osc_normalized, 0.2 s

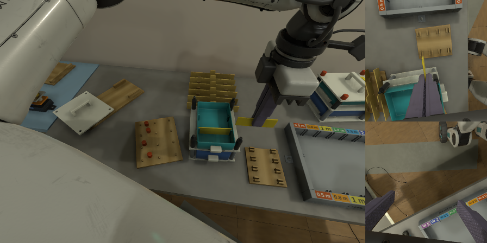R 329 -425 218, 0 0 -100, 30 95 0, 128. L 452 0 173, 0 0 -100, -92 -40 0, 2. Base. Head 29 52. Camera 136 36 495, 54 30 -78, 48 -88 0

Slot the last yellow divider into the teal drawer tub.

[0.000, 0.000, 0.000, 0.000, 0.000, 0.000, -1.00, 0.074, 0.313, 0.004, 0.002, -0.005, 0.026, 0.95, 0.000, 0.000, 0.000, 0.000, 0.000]
